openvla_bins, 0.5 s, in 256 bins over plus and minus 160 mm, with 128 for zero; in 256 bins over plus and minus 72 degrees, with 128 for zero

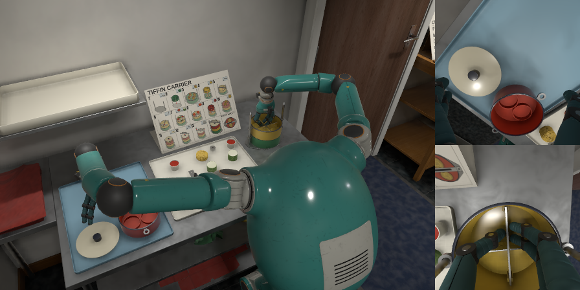R 217 -106 1596, 1 64 77, 90 -33 27, 7, tips 0 -12 145, 12 12 147, -12 11 147. L -408 205 1206, 1 75 66, 34 -62 71, 126, tips 0 96 131, 12 -95 133, -12 -95 133. Base. Camera 1844, -1 -76 -65

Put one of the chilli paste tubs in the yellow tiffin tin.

127 117 118 128 128 128 19 128 126 128 128 129 128 128 130 128 128 128 128 128 128 128 255 128 128 128 128 128 128 128 128 128 128 128 128
